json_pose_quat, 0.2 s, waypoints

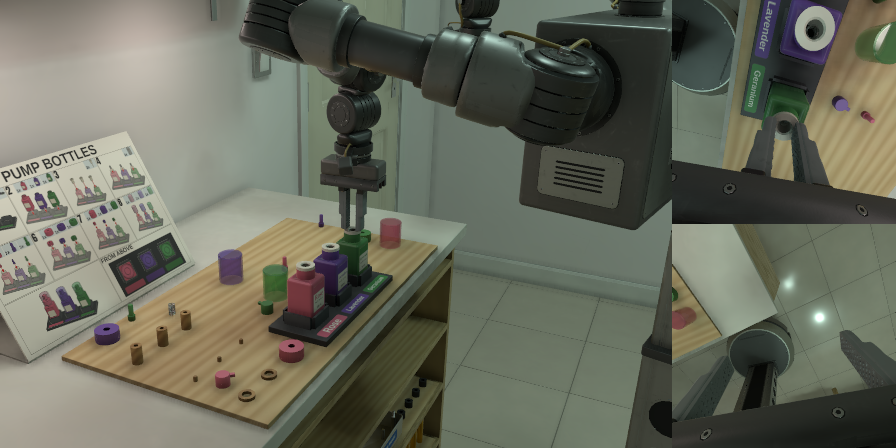R 488 -311 298, 0 0 -100, 0 -100 0, 110. L 456 163 135, 0 0 -100, 96 26 0, 18. Base. Camera -285 1118 595, 59 -72 -36, -77 -63 0
{"right": {"position": [0.488, -0.311, 0.298], "rotation": [0.000, -1.000, 0.000, 0.000], "gripper": 0.110}, "left": {"position": [0.456, 0.163, 0.135], "rotation": [0.001, -0.607, -0.795, 0.001], "gripper": 0.018}, "base": [0.000, 0.000, 0.000]}

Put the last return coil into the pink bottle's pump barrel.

{"left": {"position": [0.459, 0.170, 0.147], "gripper": 0.026}}
